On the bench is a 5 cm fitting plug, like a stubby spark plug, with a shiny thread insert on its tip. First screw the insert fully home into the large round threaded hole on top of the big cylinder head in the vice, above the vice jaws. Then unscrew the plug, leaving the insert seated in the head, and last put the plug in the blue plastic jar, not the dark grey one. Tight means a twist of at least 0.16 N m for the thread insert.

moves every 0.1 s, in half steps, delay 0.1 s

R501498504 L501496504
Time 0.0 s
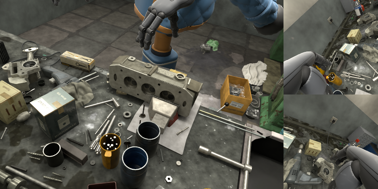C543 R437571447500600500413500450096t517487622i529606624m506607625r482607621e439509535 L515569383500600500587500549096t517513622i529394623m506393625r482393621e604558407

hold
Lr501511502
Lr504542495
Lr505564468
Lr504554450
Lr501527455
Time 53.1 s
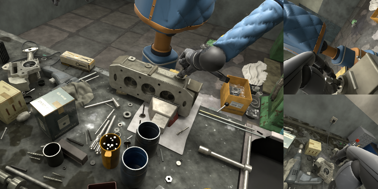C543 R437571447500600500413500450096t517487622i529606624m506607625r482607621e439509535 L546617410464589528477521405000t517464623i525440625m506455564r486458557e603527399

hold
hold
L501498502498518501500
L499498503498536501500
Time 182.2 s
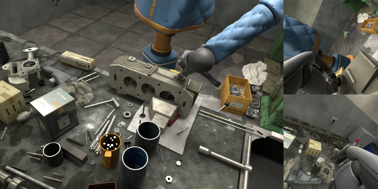C543 R437571447500600500413500450096t517487622i529606623m506607625r482607621e439507535 L546618410470589534460520411001t518465623i525439626m506455564r486457556e600531398

L501498504500506500500
L499498504500508500500
L499500504500508500500
L501500504500508500500
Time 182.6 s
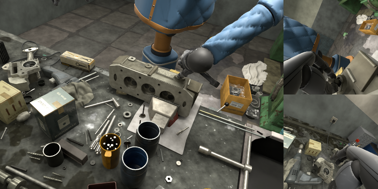C543 R437571447500600500413500450096t517487622i529606623m506607625r482607621e439507535 L546618410471589535458520412001t518465623i525439626m506455564r486457556e599531397

Lt502466483
L501498504
L503498497498502501500t508470485
Li497532480
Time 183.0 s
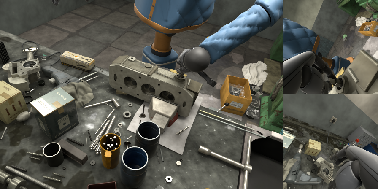C543 R437571448500600500413500450096t517487622i529606623m506607625r482607621e439507535 L545618412472589536455521413000t511451617i524447624m506455564r486457556e598532397

Lt507486493i498524486
L506496487t502495498i499509496
Lt500501500i500499500
L505490490t500502500
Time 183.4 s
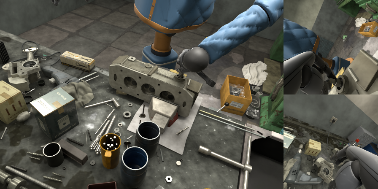C543 R437571447500600500413500450096t517487622i529606623m506607625r482607621e439507535 L545618412472589537454522414000t510451617i524445624m506455563r486457556e597532397

L506486492t501502500i500500499
L505480496t501502500i500501499
L504476499t503506501i500498499m500501502r500501502
L502480499t505512504i501495500m500501505r500501505
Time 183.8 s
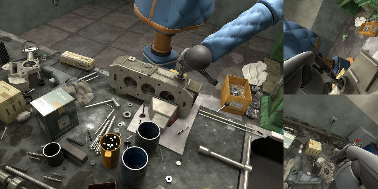C543 R438571447500600500413500450096t517487622i529606623m506607625r482607621e439507535 L546615410472589536455520413000t508456618i525441624m506455564r486457556e599531397

L501484502t509516504i501493500m500500506r500501505
Lt507516504i500496500m500500506r500501505
Lt504507502m500500506r500501505
L501496502t500502501i500500501m500501505r500501505
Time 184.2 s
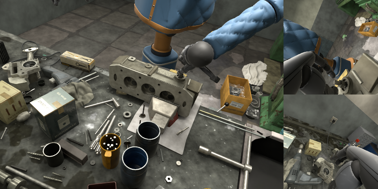C543 R437571447500600500413500450096t517487622i529606623m506607625r482607621e439507535 L546613410471589535455520413011t517472623i525435624m506455570r487459562e600530398

hold
hold
Lm500500501
L501498504500494500500t501498500i500503499
L503498503500482500500t501490498i499510497m500500499r500500499
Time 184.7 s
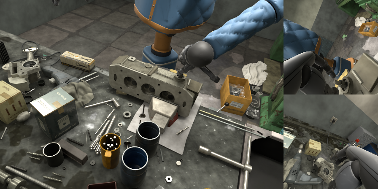C543 R437571447500600500413500450096t517487622i529606623m506607625r482607621e439507535 L546613410471589536455520413011t516473623i525435625m506456574r487460566e600530398

L503500503500466500500t501498499i500503499m500500501r500500501
L504502505500450500500t501491497i499509497m500500498r500500499
L504504505498444501500t501486496i499514495m500500497r500500497
Re501500497 L504508505500448500500t502482494i499517493r500500497e540488525
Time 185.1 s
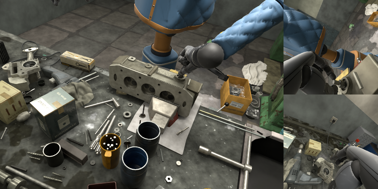C543 R437571447500600500413500450096t517487622i529606623m506607625r482607621e439507535 L546614410464589527478520405002t517467622i525441623m506456575r487460567e606528401

L503512503500462500500t501488496i499513495m500500497r500500497
L501518502t503491497i499510496m500500497r500500497
L501518502t503496499i499506498m500500497
L499510503t504499500i500503499m500500497r500500497
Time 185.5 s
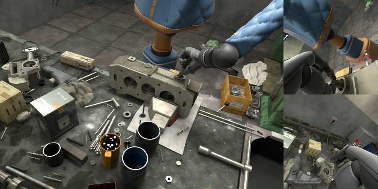C543 R438571447500600500413500450096t517487622i529606623m506607625r482607621e439507535 L546616410458589516505520402000t515462621i524444623m506456570r487460563e612526404

L501508502498500501500t504501501i500501500m500500497r500500497
Lt504503502i500500501m500500497
L501506502t503503501i500499501r500499499
L501504502t501501500m500499500
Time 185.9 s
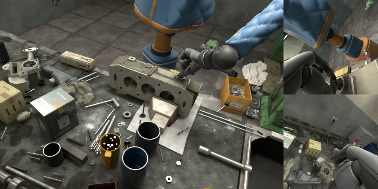C543 R437571447500600500413500450096t517487622i529606623m506607625r482607621e439507535 L546617410457589516506520402000t516464622i524443623m506456567r487460559e612526404

L499498503t499497499i500501499m500500502r500500501
L499492503t499497499i500502499
Lt499498499
hold
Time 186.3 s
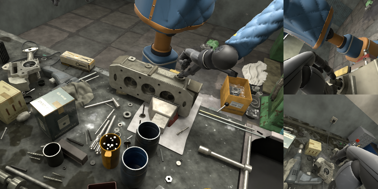C543 R437571447500600500413500450096t517487622i529606623m506607625r482607621e439507535 L546617410457589516506520402001t516466622i525440624m506456567r487459559e612526405

L499502503i500501499
L501504502i500501499
L501504502
Li500502499
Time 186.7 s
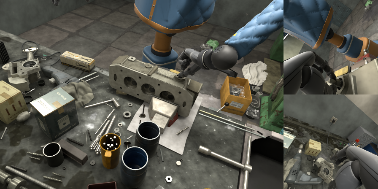C543 R437571447500600500413500450096t517487622i529606623m506607625r482607621e439507535 L546617410457589516505520402000t515465621i525440623m506456568r487460560e612526404

L501502502
Li500503499
Lt501499500i500504499
Lt502502501i500498501m500500507r500500507
L501496502t501501501i500499501m500500503r500500503
L501490502t500499500i500501500m500500499r500500499
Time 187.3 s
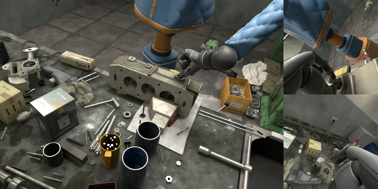C543 R437571447500600500413500450096t517487622i529606623m506607625r482607621e439507535 L546617410457589516505520402002t515466622i525439623m506456569r487460561e612526404

L501486504t499499499i500501499
L501486504i500501499
L501488504t500503500i500499500m500500501r500500501
Lt501505501i500497501m500500504r500500504
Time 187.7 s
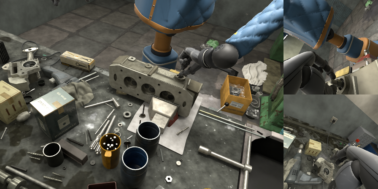C543 R437571447500600500413500450096t517487622i529606623m506607625r482607621e439507535 L546615410457589516505520402002t515466621i525439623m506456568r487460560e613525405

L501498502t501506502i500496502m500500505r500500505
L501504502m500500505r500500504
L501506504t501503501i500498501r500500503
L501506504i500499500
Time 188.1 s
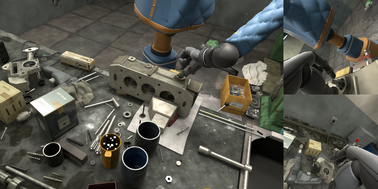C543 R437571447500600500413500450096t517487622i529606623m506607625r482607621e439507535 L546615410457589516505520402009t516472623i525436625m506456573r487460565e613525405

L499506503
L499504503
L501502504
hold
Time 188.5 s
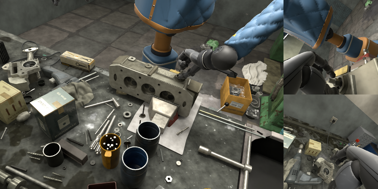C543 R437571447500600500413500450096t517487622i529606623m506607625r482607621e439507535 L546617410457589516505520402011t517473623i525435625m506456575r487460566e612526404

hold
hold
L501496502500502500500t500496500i500504500
L501496502500504500500
Lt500496500i500504500
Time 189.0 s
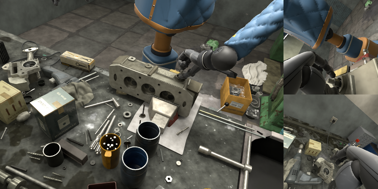C543 R437571447500600500413500450096t517487622i529606623m506607625r482607621e439507535 L546618410458589516505520402010t517472623i525435625m506456575r487460566e611526404

Lt500496500i500505500
L501500502i500499500
Lt500497500i500499500
L501500502t500495498i499508497
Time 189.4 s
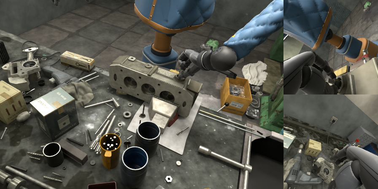C543 R437571447500600500413500450096t517487622i529606623m506607625r482607621e439507535 L546618410458589517503520402004t517467623i525438625m506456575r487460566e611526404

Lt502482493i498523491m500500498r500500498
Lt503476490i497529487m500500497r500500497
Lt503483494i498521492
L501498502t504482494m500500497r500500497
Lt505478492i498524489m500500497r500500497
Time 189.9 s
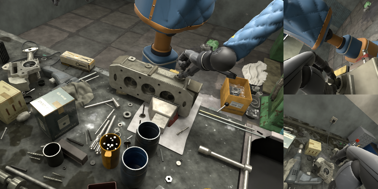C543 R437571447500600500413500450096t517487622i529606623m506607625r482607621e439507535 L546618410458589517504520402001t516465623i525441625m506456571r487460563e611526404

Lt505475489i498527486m500500497
Lt506471487i498530484m500500497r500500497
Lt506468485i497533481m500500497
Lt507467484i497535480m500500497r500499497
Li497535479m500500497
L501498502500492500500m500500497r500499498
L501498502500486500500
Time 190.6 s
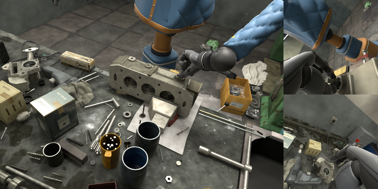C543 R437571447500600500413500450096t517487622i529606623m506607625r482607621e439507535 L546618410458589517504520402000t515464622i525441625m506456566r487459559e611526403

L501498502498484501500
L501496502498482501500m500499499r500499499
hold
hold
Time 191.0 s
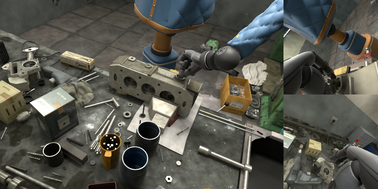C543 R437571447500600500413500450096t517487622i529606623m506607625r482607621e439507535 L546618410456589512516521403000t514464622i525441624m506456564r487458557e613525405

L498496501498494501500t510467484i497534480r500499500
L499496503498490501500
L499496503498488501500
L500496500500488500500
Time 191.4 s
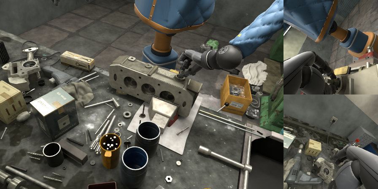C543 R437571447500600500413500450096t517487622i529606623m506607625r482607621e439507535 L546618410456589510519520404000t513465622i525442624m506455563r486457556e615524406

Lt511467483
hold
hold
L498496501498494501500
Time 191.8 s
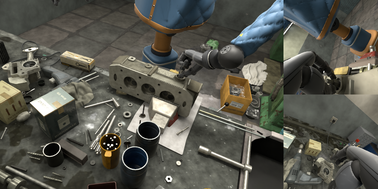C543 R437571447500600500413500450096t517487622i529606623m506607625r482607621e439507535 L547618410455589508525521405000t513465622i525442624m506455563r486457557e615524407

L498496501498490501500
L500496500498488501500t513467483
L498496501498488501500
L498496501498492501500
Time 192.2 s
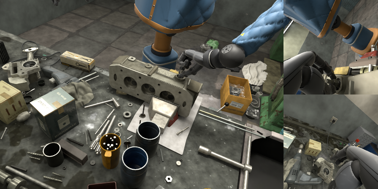C543 R437571447500600500413500450096t517487622i529606623m506607625r482607621e439507535 L547618410455589505530521407000t512465622i525442624m506455563r486457557e617523408

hold
hold
L500496500498492501500
L500496500498486501500t514466482
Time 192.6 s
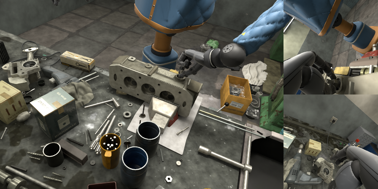C543 R437571447500600500413500450096t517487622i529606623m506607625r482607621e439507535 L547618410455589504533521408000t512465622i524442624m506455563r486457557e617523408

L500496500498484501500
L500496500498486501500
L500496500498490501500
Lt516466482e509504508
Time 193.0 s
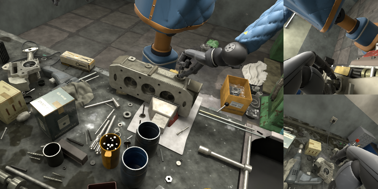C543 R437571447500600500413500450096t517487622i529606623m506607625r482607621e439507535 L547618410455589500541521411000t512465622i524443624m506455563r486457557e619522410

L499496498
hold
hold
L499496498498492501500t517465481
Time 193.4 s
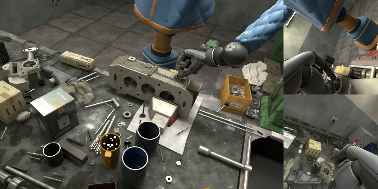C543 R437571447500600500413500450096t517487622i529606623m506607625r482607621e439507535 L547618410455589499542521412000t511465622i524443624m506455563r486457557e620523411

L499496498498488501500
L499496498498486501500
L499496498498486501500
Lt518465481
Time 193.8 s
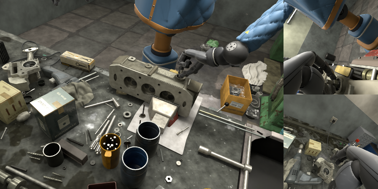C543 R437571447500600500413500450096t517487622i529606623m506607625r482607621e439507535 L547618410455589497547521414000t511465622i524443624m506455563r486457557e621522412

hold
L499496498498496501500
hold
Lt519464481i498533480
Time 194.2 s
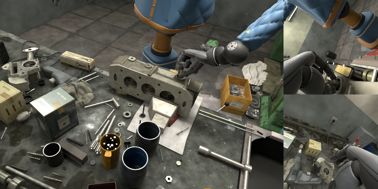C543 R437571447500600500413500450096t517487622i529606623m506607625r482607621e439507535 L547618410455589496549521415000t512465622i524443624m506455563r486457557e622522412

L499496498498492501500
L500496500498488501500
L500498500498486501500
L500498500498486501500
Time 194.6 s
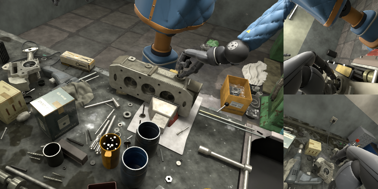C543 R437571447500600500413500450096t517487622i529606623m506607625r482607621e439507535 L547618410455589494552521417000t513466623i524443624m506455563r486457557e622522413

L502496499498490501500
hold
L502498499
hold
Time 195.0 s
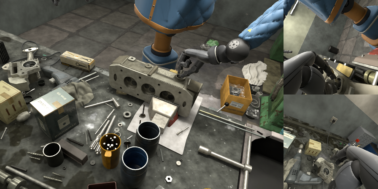C543 R437571447500600500413500450096t517487622i529606623m506607625r482607621e439507535 L546618410455589491557520420001t516466623i525442624m506455563r486457557e624521414

L503500503501496497500t512468483i498533481
L502500506503488497500t510472487i498530484
L502500506503478495500t509476489i498527486
L503500508506460492500t507478491i498525488
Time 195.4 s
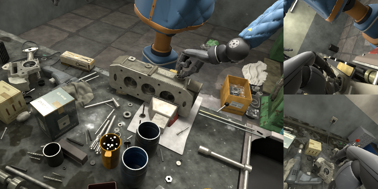C543 R437571447500600500413500450096t517487622i529606623m506607625r482607621e439507535 L546618409457589489560520423001t521465623i525440625m506455563r486457557e624521415

L501500508509444490500t506480492i498524489
L501498508511438490500t505482493i498523490
L501498508511440490500i498522490
L501500508508452493500t504483494i498521491
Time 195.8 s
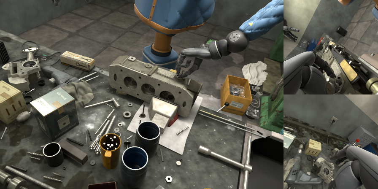C543 R437571447500600500413500450096t517487622i529606623m506607625r482607621e439507535 L546618409469593479586518452002t521466623i525440625m506455563r486457557e628519420

L501498508508466497500i498520491
L503498508504482499500
L502498506502494499500
hold
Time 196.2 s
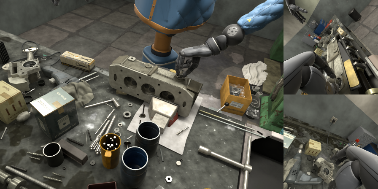C543 R437571447500600500413500450096t517487622i529606623m506607625r482607621e439507535 L547618409478595476596516477002t520466623i525440625m506455563r486457557e632521424

Lt504483494i498519492
Lt503487496i498514495
Lt501496499i499505499
L502496506500502500500t500501500i500499500
L502496506500506500500t500501500
L499498504501510502500t501502500i500499499
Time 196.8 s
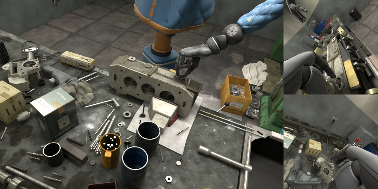C543 R437571447500600500413500450096t517487622i529606623m506607625r482607621e439507535 L547618409479595477596516477004t520467623i525439626m506455563r486457557e632521424

L499498503501518502500t501502500i500498500
L501496502500532500500t501503500i500497500
L500496500499562498500t500503500i500498500e450478445
L497498499500588500500t499502500m500501503r500501503
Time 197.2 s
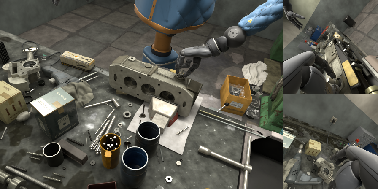C543 R437571447500600500413500450096t517487622i529606623m506607625r482607621e439507535 L547618410475595481591517462007t520469623i525436625m506455563r486457557e628518420

L497500499500598500500t498501500m500500506r500502506
L500498500500600500500t497501500i500499500m500499507r500503507
L500498500499600498500m500500506r500501505
L498498501499600498500m500501505r500501504
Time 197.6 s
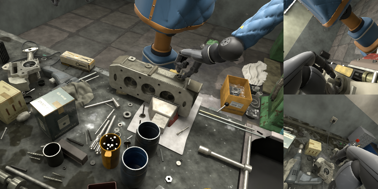C543 R437571447500600500413500450096t517487622i529606623m506607625r482607621e439507535 L546618410468595502543517411009t519471623i525435625m506456568r487459562e615519407

L496496501500600500500m500501504
L494496502500602500500r500500502
L494498502497602499500m500500502
L495498504498600501500r500500501
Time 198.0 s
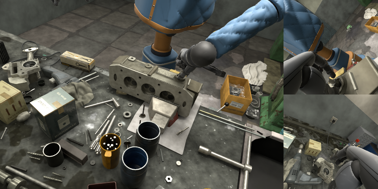C543 R437571447500600500413500450096t517487622i529606623m506607625r482607621e439507535 L546618410479595524468517407010t517472623i525435625m506456574r487460566e601530398

L496496506500600500500e425534479
L496496506500602500500
L496496506498602501500
L499496509498602501500
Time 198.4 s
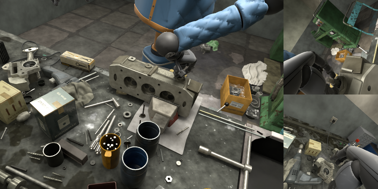C543 R437571447500600500413500450096t517487622i529606623m506607625r482607621e439507535 L546618410501595532412516456011t517472623i525435625m506456575r487460566e586538394

L498496507500602500500
L498496507500600500500
L499498509498600501500e458496495
L501498508498600501500e457476491
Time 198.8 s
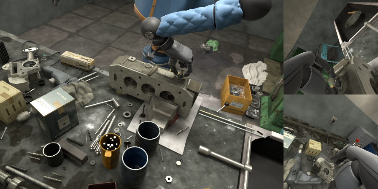C543 R437571447500600500413500450096t517487622i529606623m506607625r482607621e439507535 L546618411523595522406516531011t517472623i525435625m506456575r487460566e577543393

L502496506500600500500e475480494
L504498505500594500500
L504498505498570501500
L501498504498542501500
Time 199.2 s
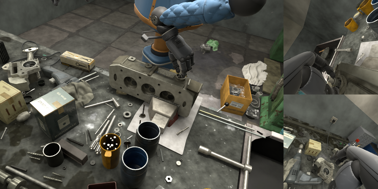C543 R437571447500600500413500450096t517487622i529606623m506607625r482607621e439507535 L547618411532595499454516587011t517472623i525435625m506456575r487460566e572539392

L501498502500518500500
hold
hold
hold
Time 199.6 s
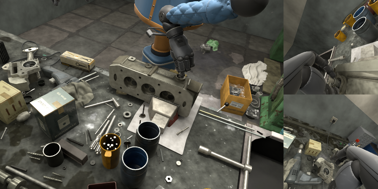C543 R437571447500600500413500450096t517487622i529606623m506607625r482607621e439507535 L547618411531595493472516595011t517472623i525435625m506456575r487460566e573540392

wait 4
L503498501
hold
hold
hold
